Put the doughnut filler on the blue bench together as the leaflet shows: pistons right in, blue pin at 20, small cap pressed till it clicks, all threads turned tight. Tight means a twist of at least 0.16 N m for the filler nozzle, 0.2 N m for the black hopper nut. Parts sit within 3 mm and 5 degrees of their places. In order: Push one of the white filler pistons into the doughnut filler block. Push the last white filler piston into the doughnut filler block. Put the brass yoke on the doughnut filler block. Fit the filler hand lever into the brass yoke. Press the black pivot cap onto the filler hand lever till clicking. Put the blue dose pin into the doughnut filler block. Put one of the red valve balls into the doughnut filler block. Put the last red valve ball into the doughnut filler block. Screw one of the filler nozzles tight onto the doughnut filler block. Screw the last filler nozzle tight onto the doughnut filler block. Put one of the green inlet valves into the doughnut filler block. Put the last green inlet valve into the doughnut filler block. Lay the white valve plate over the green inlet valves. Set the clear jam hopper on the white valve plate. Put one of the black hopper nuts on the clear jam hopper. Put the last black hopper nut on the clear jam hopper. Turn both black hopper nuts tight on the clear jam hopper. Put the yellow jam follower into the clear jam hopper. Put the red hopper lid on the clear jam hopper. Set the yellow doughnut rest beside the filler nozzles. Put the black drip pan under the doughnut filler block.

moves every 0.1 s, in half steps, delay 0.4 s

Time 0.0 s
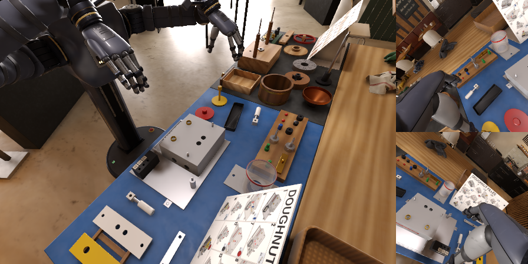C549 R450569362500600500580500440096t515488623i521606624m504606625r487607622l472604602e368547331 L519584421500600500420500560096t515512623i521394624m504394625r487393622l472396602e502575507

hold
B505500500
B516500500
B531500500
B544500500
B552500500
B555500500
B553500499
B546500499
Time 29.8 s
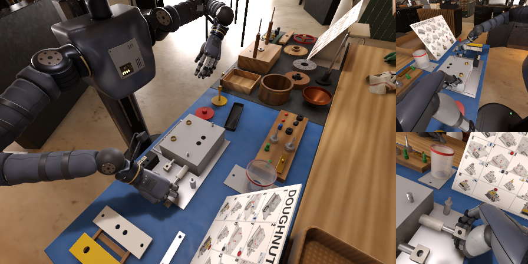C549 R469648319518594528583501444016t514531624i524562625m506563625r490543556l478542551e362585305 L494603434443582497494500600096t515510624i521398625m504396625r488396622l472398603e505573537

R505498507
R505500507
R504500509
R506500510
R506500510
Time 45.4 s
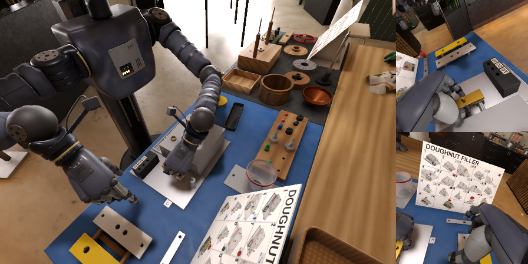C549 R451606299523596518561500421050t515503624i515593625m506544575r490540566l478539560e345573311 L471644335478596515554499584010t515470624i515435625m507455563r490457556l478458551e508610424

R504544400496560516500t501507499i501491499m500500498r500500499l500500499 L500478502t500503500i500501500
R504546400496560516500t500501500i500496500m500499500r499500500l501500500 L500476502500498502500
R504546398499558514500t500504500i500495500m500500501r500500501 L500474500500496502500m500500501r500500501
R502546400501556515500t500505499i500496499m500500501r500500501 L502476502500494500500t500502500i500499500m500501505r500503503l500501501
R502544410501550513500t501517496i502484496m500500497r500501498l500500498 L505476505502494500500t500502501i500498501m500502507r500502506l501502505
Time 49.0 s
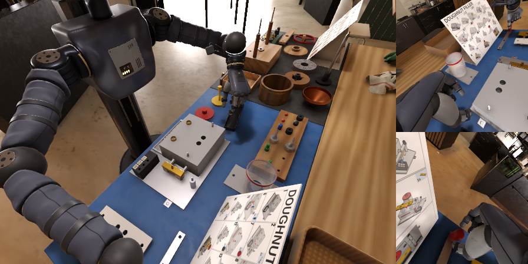C549 R452647237499600500448500414019t515523624i515571625m506543574r490540566l478539559e398586303 L521616380472595488461500592018t515476625i515430626m507457574r490460566l479461559e529602482

R500500500
Rt500501499i500494500
Rt501507497i501494498m500500499r500500499l501500499
Rt502519493i503483493m500500497r500500497l501500497
Rt504530488i505475488
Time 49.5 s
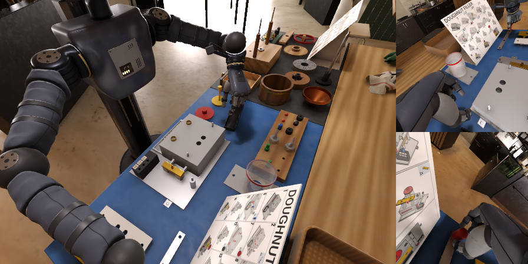C549 R452650237500600500449500414013t515528625i515567625m506543574r490540566l478539559e398587303 L521616380472595488461500592018t515476625i515430626m507457574r490460566l479461559e529602482

R500498502m500500497r500500497l501500497
R500494500t504531488i505474489m500500497r500500497
R500488500t503530488m500500497l501501498
R500480500m500500497r500500497l500500498
R500476502
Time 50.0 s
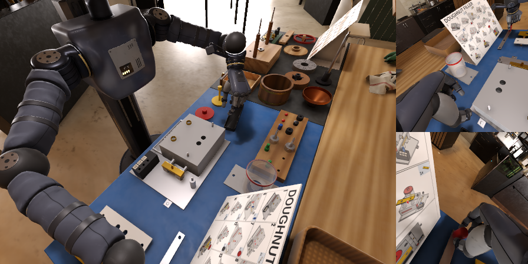C549 R452650237499600500449500414007t515531624i515562625m506543572r490540563l479539557e398588303 L521616380471595488461500592018t515476625i515430626m507457574r490460566l479461559e529602482

R500470502i505473488m500500497r500501497l500500498
R500470500
R500470500m500500497l500501498
R500470500r499501498
R498470500
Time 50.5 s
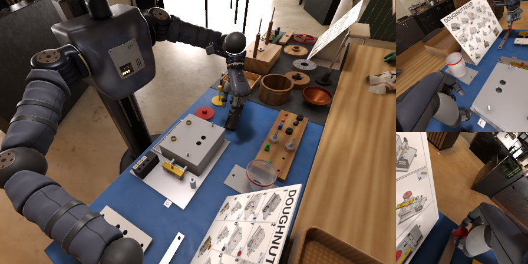C549 R452647237499600500449499414007t515532624i515563625m507544568r490540559l479539554e397586303 L521616380471595488461500592018t515476625i515430626m507457574r490460566l479461559e529602482

R497470503502490498500t504531487i503475489m500501499r500501499l500501499
R498470508502480498500
R498472518502472498500e456482494
R498476528502466498500e448480494
R498482536504462499500t507531487m500501499r499501500l500501500
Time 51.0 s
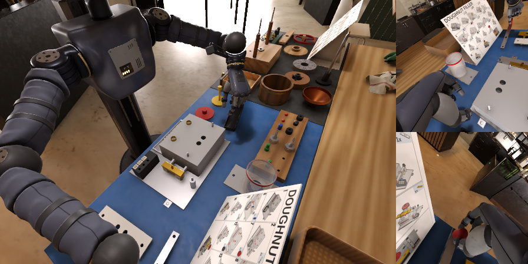C549 R452639237499600499449499414007t514530624i517562624m507544564r490542556l479540551e396584302 L521616380471595488461500592018t515476625i515430626m507457574r490460566l479461559e529602482

R497486542504458499500
R496488544504456499500
R496488544504454499500t509532486
R498488545504454499500
R496488544504454501500
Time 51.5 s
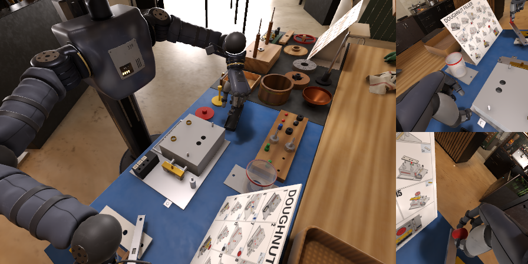C549 R452633243500600500475500403007t512531624i521561624m507545563r490542556l478542551e384580301 L521616380471595488461500592018t515476625i515430626m507457574r490460566l479461559e529602482

R497488542504454501500
R497488542504454499500
R497490542504454499500t508532486
R497490542504454501500
R497490540503454503500
